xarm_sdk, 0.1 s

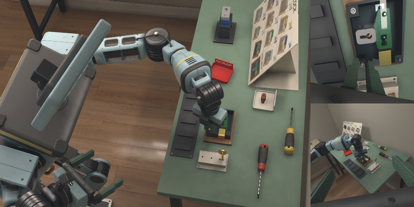R 403 -263 1255, 54 79 -29, 82 -57 -1, 110. L 619 138 894, 0 0 -100, 93 -37 0, 15. Base. Camera 765 -792 2355, -20 55 -81, 97 22 -9
right.set_servo_cartesian([403.2, -263.1, 1255.5, -179.0, -73.4, 54.4])
right.set_gripper_position(850)
left.set_servo_cartesian([619.1, 138.4, 893.7, -180.0, 0.1, 68.6])
left.set_gripper_position(115)
base.move(0.0, 0.0, 0.0)

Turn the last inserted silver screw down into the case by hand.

right.set_servo_cartesian([403.2, -263.2, 1255.4, -178.9, -73.4, 54.4])
left.set_servo_cartesian([619.1, 138.2, 893.6, -179.7, 0.2, 96.3])
